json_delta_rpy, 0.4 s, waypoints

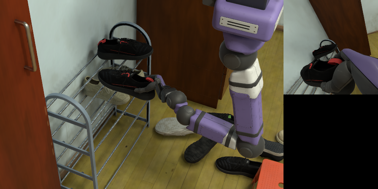R 397 -169 656, 91 4 -41, 4 -100 0, 57, tips 14 6 123, 21 79 123, 4 78 123, -13 80 120, -28 90 104. Base. Camera -167 1093 1819, 30 -68 -66, -91 -42 2

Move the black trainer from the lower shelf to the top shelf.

{"arm": {"position": {"x": 97.7, "y": 0.4, "z": -15.8}, "rotation": {"roll": 0.2, "pitch": -0.7, "yaw": 0.8}, "grip": 0.46, "thumb": {"thumb_x": -0.4, "thumb_y": 29.9, "thumb_z": -5.9}, "index": {"index_x": 0.0, "index_y": -15.6, "index_z": -1.8}, "middle": {"middle_x": 0.0, "middle_y": -15.6, "middle_z": -4.2}, "ring": {"ring_x": -0.1, "ring_y": -4.4, "ring_z": -1.0}, "little": {"little_x": 0.0, "little_y": -2.8, "little_z": 1.3}}, "base": {"forward": 0.1, "left": -0.3, "turn_left": 0.0}}
